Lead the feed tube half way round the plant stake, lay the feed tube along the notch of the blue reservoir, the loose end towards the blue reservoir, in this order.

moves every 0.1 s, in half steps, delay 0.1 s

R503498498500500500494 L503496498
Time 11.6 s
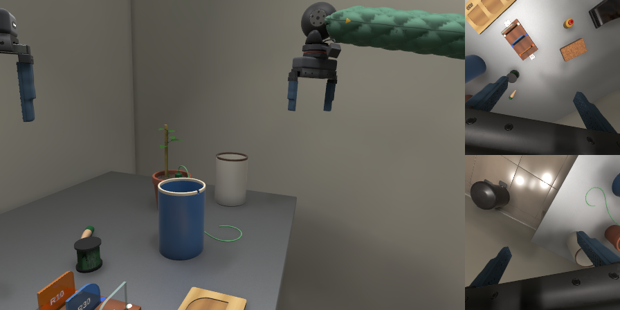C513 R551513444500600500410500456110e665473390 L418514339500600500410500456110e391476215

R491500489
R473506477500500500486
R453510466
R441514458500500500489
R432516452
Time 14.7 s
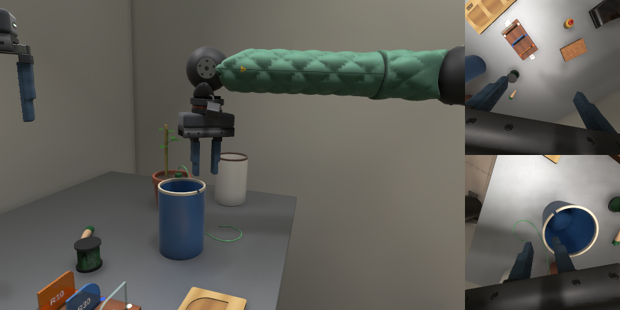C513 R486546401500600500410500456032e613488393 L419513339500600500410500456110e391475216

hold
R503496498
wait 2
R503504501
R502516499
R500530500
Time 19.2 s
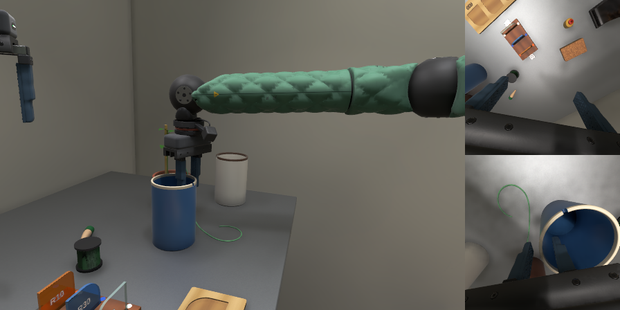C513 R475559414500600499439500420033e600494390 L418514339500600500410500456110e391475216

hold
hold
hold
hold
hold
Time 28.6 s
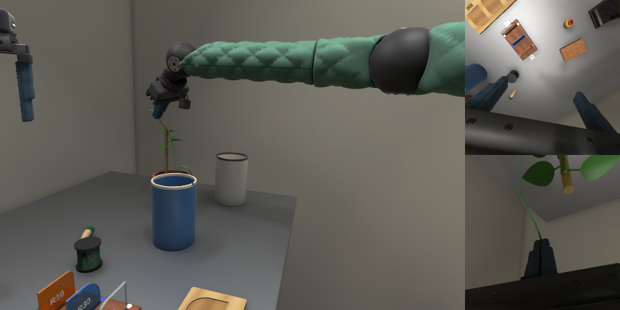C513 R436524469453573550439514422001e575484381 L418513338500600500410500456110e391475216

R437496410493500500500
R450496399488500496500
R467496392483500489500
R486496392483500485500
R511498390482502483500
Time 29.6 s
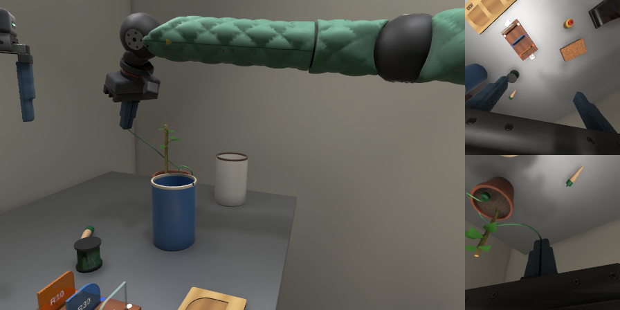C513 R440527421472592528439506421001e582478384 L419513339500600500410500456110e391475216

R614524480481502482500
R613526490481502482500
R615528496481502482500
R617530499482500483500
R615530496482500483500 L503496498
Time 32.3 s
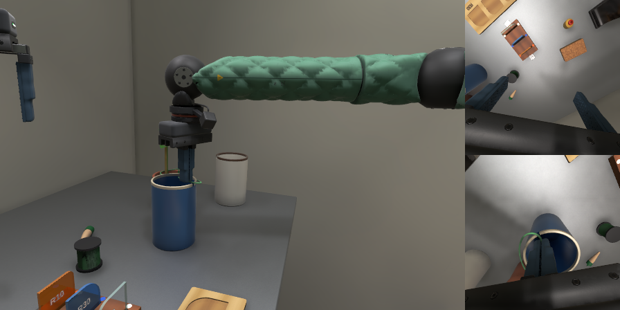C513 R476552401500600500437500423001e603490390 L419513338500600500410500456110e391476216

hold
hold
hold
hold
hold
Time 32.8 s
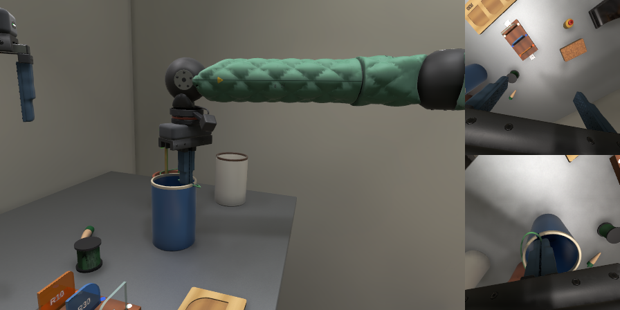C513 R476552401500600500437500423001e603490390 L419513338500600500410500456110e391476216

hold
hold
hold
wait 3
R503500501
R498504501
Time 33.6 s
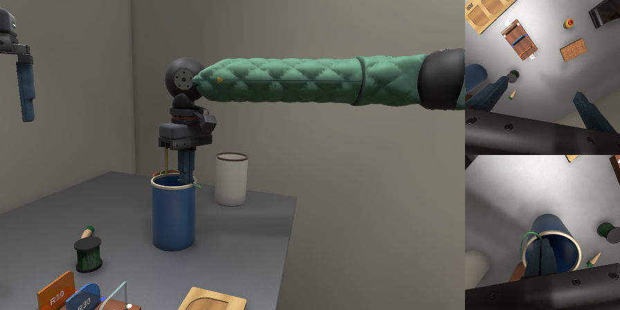C513 R476553401500600500437500423001e603490390 L419513338500600500410500456110e391475216

R496504501
R492502503
R489500505
R488498503
R486498504
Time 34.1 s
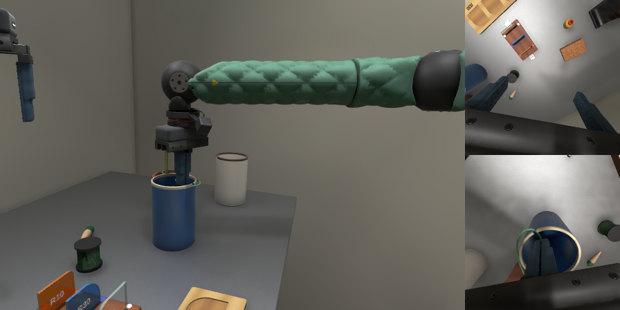C513 R472554403500600500437500423001e599491390 L418514338500600500410500456110e391476216

R486498507
R484498506
R484498506
R486498504
R488498503
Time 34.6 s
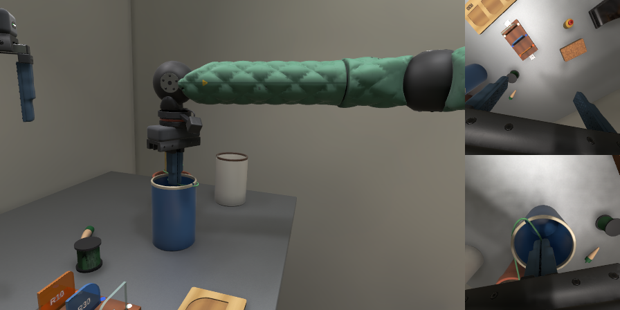C513 R468554405500600500437500423001e595491388 L419514338500600500410500456110e391475216

R489498505
R491498504
R492498503
R494498502
R496498501
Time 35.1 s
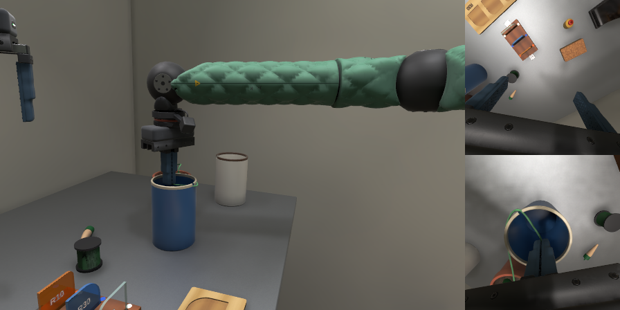C513 R465554406500600500437500423001e591491387 L419513338500600500410500456110e391475216

R498498501
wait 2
R502496499
hold
R502496499500500500521
hold
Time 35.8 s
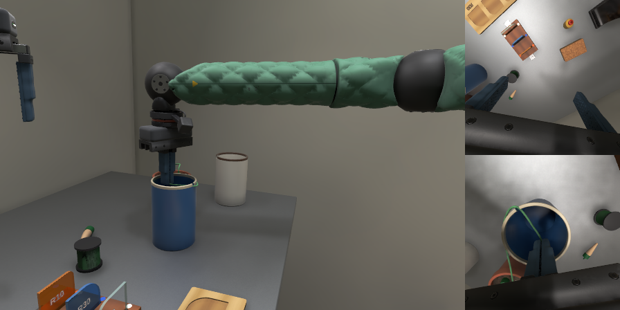C513 R464554406500600500437500423014e590491387 L419513338500600500410500456110e391475216

hold
hold
R506496498500500500516
R513496494
R519494492
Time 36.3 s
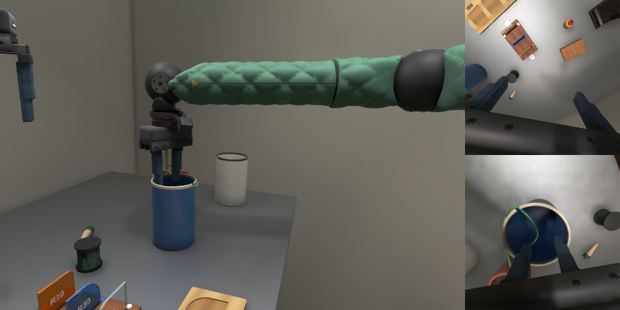C513 R465554406501600500437501423038e591491387 L418514338500600500410500456110e391475216

R517486493
R509474496
R502460496
R501448497500500500508
R502436499
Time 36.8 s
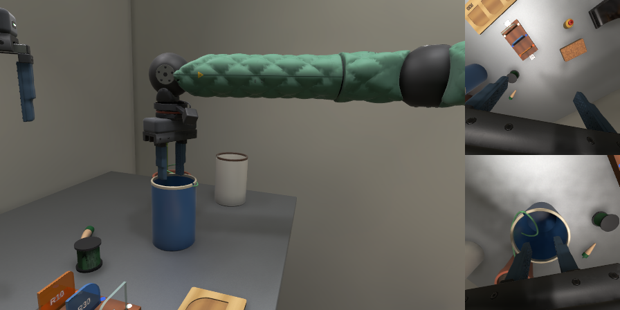C513 R467547405500600500437501423038e593488388 L419513338500600500410500456110e391475216

R503426498498500501540
R508414494498500501540
R515404490501500502540
R529414476500500500524
R543422467500500500500
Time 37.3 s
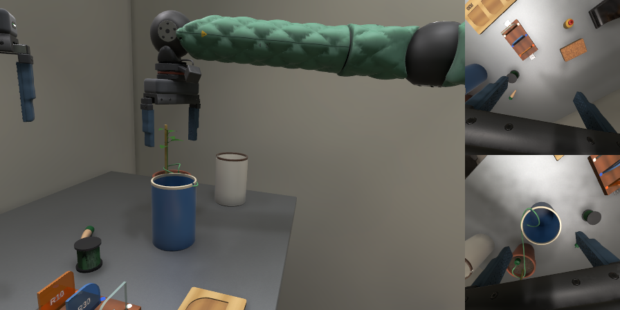C513 R469526402500600500437500423110e597477389 L419513338500600500410500456110e391475216

R548440463
R545450463 L503496501
R538464467
R529472476
R517482486
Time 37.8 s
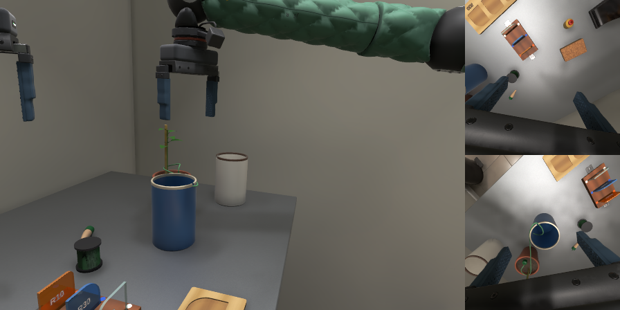C513 R479514394500600501437500423110e606472391 L419513339500600500410500456110e391476216

hold
hold
L503496498
hold
hold
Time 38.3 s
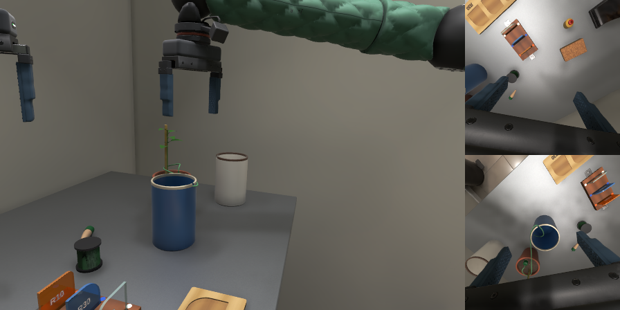C513 R480514393500600500437500423110e607471391 L418514339500600500410500456110e391476216

hold
hold
hold
R503498498
hold
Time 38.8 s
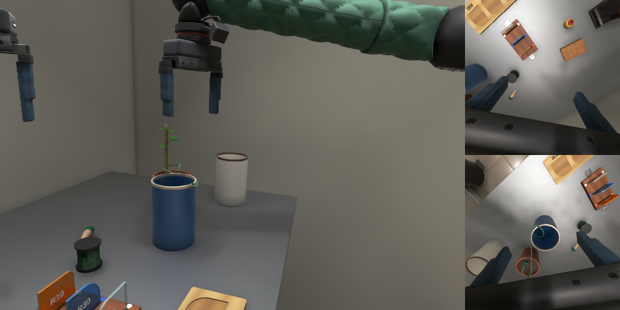C513 R480514393500600500437500422110e607472391 L418513338500600500410500456110e391476216

done
